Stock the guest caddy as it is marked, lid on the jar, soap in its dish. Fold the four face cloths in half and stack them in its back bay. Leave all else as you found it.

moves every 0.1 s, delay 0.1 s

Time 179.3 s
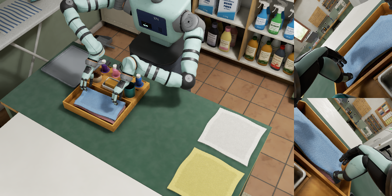C548 R412818551491599486451483415028t513519605i518560605m504560605e388749634 L453818527491599485549517585028t513481605i518440605m504440605e540798541

R497495495 L497496494
R498497497 L498497497
R500498499
hold
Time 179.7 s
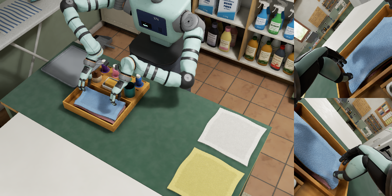C548 R411817549491599486451483415028t513519605i518560605m504560605e388749633 L452817525491599486549517585028t513481605i518440605m504440605e540797541

hold
R501503501 L501503500
R501507501 L501507500
R500509501 L501509501
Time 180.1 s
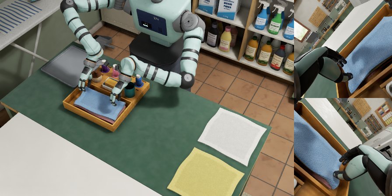C548 R411819549491599486451483415028t513519605i518560605m504560605e388750633 L452819524491599485549517585028t513481605i518440605m504440605e540798542

R500510501 L501509502
R501510501 L501509501
R501509501 L500509501
R501508501 L500508501
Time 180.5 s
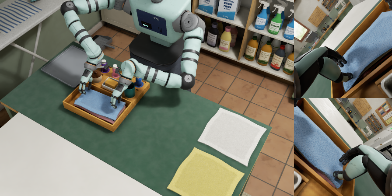C548 R411824549491599486450483415028t513519605i518560605m504560605e388753632 L452824525491599485549517585028t513481605i518440605m504440605e541800543

R501508501 L501508501e501500500
hold
L501500500
hold
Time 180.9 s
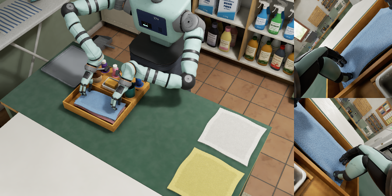C548 R411826549491599486451483415028t513519605i518560605m504560605e388754632 L452826525491599485549517585028t513481605i518440605m504440605e541800543

hold
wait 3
L499498500t500500499
hold
L500499501
